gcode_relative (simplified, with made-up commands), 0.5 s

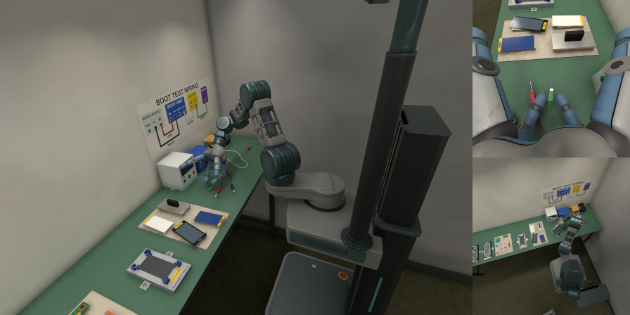R 540 70 61, 2 71 -70, 69 -52 -51, 133, tips 0 -126 136, 126 0 136, 0 26 158, -26 0 158. Base. Camera 6 752 635, 42 -76 -49, -89 -44 -9

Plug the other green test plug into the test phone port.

G91 G1 X-0.5 Y2.0 Z-10.6 A-11.4 B0.3 C-2.5 S133.4
